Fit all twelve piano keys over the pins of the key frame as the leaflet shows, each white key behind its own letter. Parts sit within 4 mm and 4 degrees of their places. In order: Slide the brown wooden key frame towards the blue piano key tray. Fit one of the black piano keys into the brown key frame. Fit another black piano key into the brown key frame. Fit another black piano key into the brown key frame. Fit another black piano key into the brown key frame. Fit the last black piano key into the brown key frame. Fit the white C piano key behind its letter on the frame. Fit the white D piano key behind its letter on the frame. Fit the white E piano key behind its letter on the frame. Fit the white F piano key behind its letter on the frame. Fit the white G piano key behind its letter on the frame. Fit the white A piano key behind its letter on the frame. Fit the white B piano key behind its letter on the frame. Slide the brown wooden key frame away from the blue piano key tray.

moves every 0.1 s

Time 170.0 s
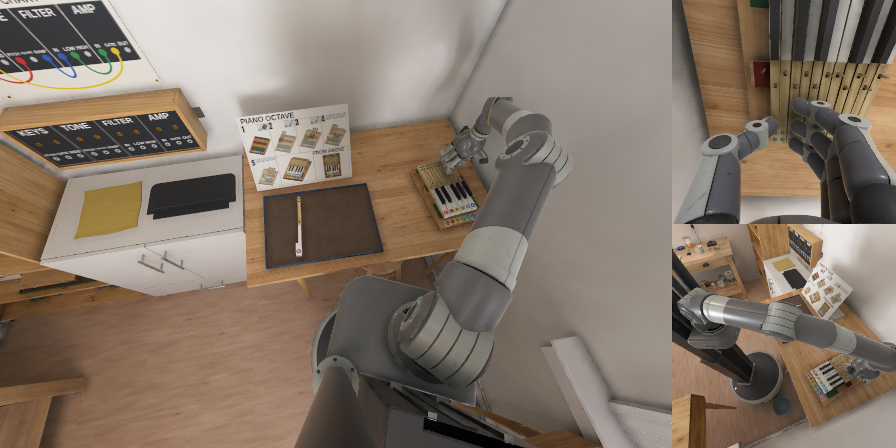C564 R626708421493600506404494474016t500480676i530519678m500519678r470518678e601599332

R498486499i500499500
R491483497
R481486494500501500500
R466492491
R451497487499502500500
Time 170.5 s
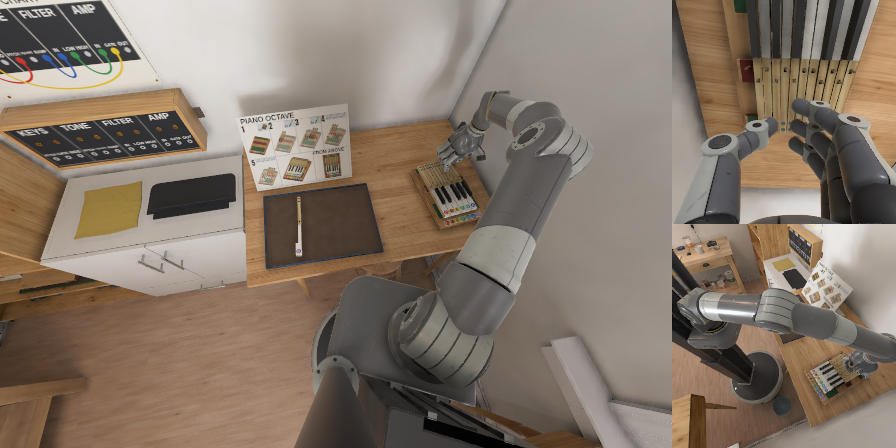C564 R618702419493600507403495474016t500480676i530518678m500519678r470518678e600588329

R441499485
R437499484499502500500e483470498
R436499482498502500500
R436499482498502500500
R435500483499502500500
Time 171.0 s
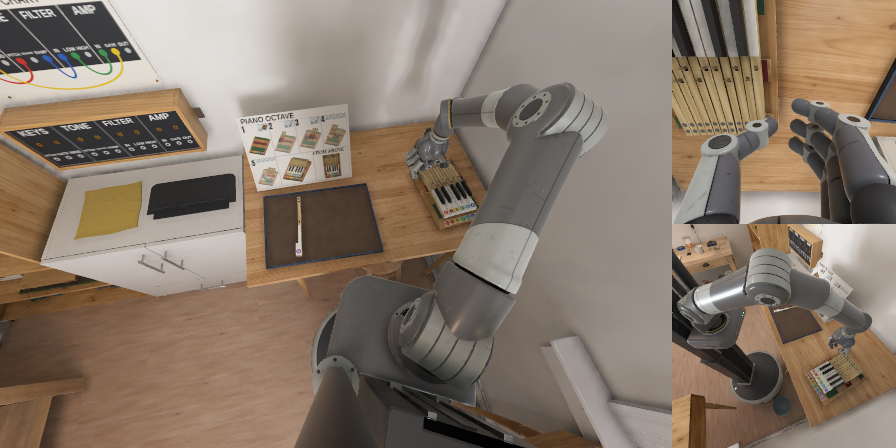C564 R584702410494600505402495479016t500480676i530518678m500519678r470518678e589571329

R435500483499502501500
R436500483499502501500
R437500483499502500500
R435500483498502500500
R435499483498502500500
